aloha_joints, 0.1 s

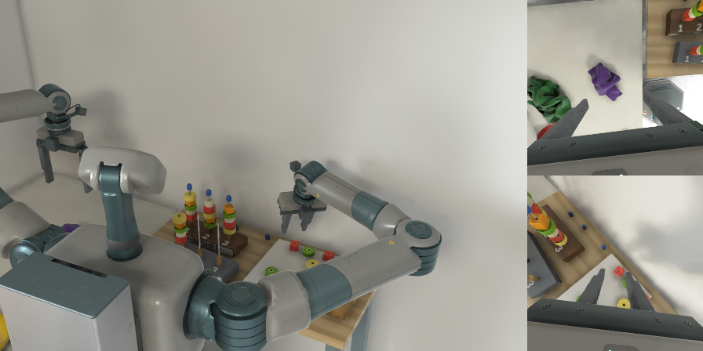R joints 92 41 -86 109 -101 70 -146, 667 -121 113, 36 29 -89, 60 -80 -2, 48. L joints -8 116 16 112 117 -86 27, 446 495 229, 0 0 -100, 0 -100 0, 128. Torso joints 611. Base. Camera -693 -616 1090, 80 35 -49, 40 -91 1
[-0.136, 2.031, 0.271, 1.957, 2.037, -1.501, 0.466, 1.00, 1.599, 0.716, -1.504, 1.902, -1.766, 1.223, -2.553, 0.37, 0.611, 0.000, 0.000, 0.000]

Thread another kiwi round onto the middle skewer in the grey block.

[-0.137, 2.033, 0.272, 1.955, 2.038, -1.503, 0.465, 1.00, 1.543, 0.804, -1.525, 1.854, -1.751, 1.101, -2.798, 0.37, 0.609, 0.000, 0.000, 0.000]
